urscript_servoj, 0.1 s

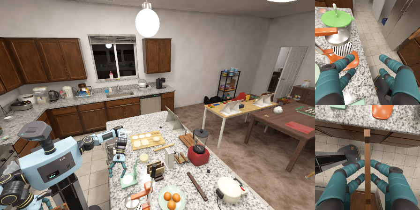R joints 92 49 -60 115 -74 103 -89, 402 -130 357, 8 24 -97, 94 -34 -1, 5, tips 19 -11 130, 19 11 130, -19 11 130, -19 -10 130. L joints 72 83 -53 117 -66 62 -100, 482 234 343, 44 -61 -66, -71 -68 16, 54, tips 19 34 131, 19 -36 131, -19 -36 131, -19 36 132. Torso joints 824. Base. Camera 1104 -56 1127, -60 70 -40, 76 64 -2
servoj([1.6094, 0.8511, -1.0399, 2.0097, -1.2840, 1.7981, -1.5533]) # right
rq_move(243) # right
set_thumb([0.019, -0.011, 0.130]) # right
set_index([0.019, 0.011, 0.130]) # right
set_middle([-0.019, 0.011, 0.130]) # right
set_ring([-0.019, -0.010, 0.130]) # right
servoj([1.2479, 1.4569, -0.9312, 2.0427, -1.1535, 1.0747, -1.7465]) # left
rq_move(133) # left
set_thumb([0.019, 0.034, 0.131]) # left
set_index([0.019, -0.036, 0.131]) # left
set_middle([-0.019, -0.036, 0.131]) # left
set_ring([-0.019, 0.036, 0.132]) # left
set_torso([0.824])
set_base([0.000, 0.000, 0.0000])

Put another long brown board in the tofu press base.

servoj([1.6102, 0.8502, -1.0400, 2.0087, -1.2842, 1.7991, -1.5533]) # right
rq_move(255) # right
set_thumb([0.019, 0.007, 0.122]) # right
set_index([0.019, -0.021, 0.108]) # right
set_middle([-0.019, -0.021, 0.109]) # right
set_ring([-0.019, 0.020, 0.111]) # right
servoj([1.2496, 1.5185, -0.9281, 2.0084, -1.2131, 1.1265, -1.5938]) # left
rq_move(181) # left
set_thumb([0.019, 0.022, 0.131]) # left
set_index([0.019, -0.024, 0.132]) # left
set_middle([-0.019, -0.024, 0.131]) # left
set_ring([-0.019, 0.024, 0.132]) # left
set_base([0.000, 0.000, -0.0002])
